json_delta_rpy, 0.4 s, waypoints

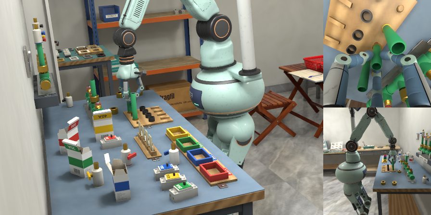R 411 100 83, 1 0 -100, 100 3 1, 15, tips 0 -16 145, 13 8 145, -13 7 145. Base. Camera 714 1767 574, -24 -92 -30, -96 27 -8

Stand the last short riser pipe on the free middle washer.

{"arm": {"position": {"x": 28.9, "y": -31.4, "z": 71.8}, "rotation": {"roll": -0.3, "pitch": 0.3, "yaw": 14.3}, "grip": 0.00, "thumb": {"thumb_x": 0.0, "thumb_y": 10.0, "thumb_z": -4.7}, "index": {"index_x": -12.8, "index_y": -7.3, "index_z": -7.0}, "middle": {"middle_x": 12.9, "middle_y": -7.1, "middle_z": -7.0}}}
